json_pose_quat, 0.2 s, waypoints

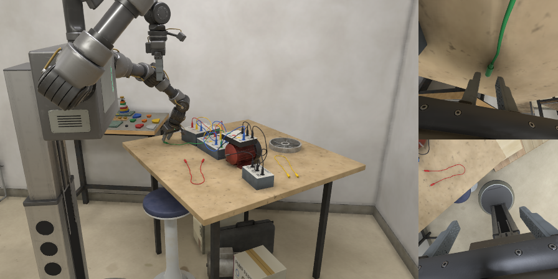R 313 54 524, 0 0 -100, 0 -100 0, 110. L 299 745 35, -37 42 -83, -75 -66 0, 28. Base. Camera 367 -1183 709, 10 94 -34, 99 -10 0
{"right": {"position": [0.313, 0.054, 0.524], "rotation": [0.000, -1.000, -0.001, 0.000], "gripper": 0.110}, "left": {"position": [0.299, 0.745, 0.035], "rotation": [0.120, -0.871, 0.397, 0.264], "gripper": 0.028}, "base": [0.000, 0.000, 0.000]}

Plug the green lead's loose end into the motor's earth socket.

{"right": {"position": [0.312, 0.054, 0.524]}, "left": {"position": [0.300, 0.745, 0.018], "rotation": [0.125, -0.868, 0.395, 0.273]}}
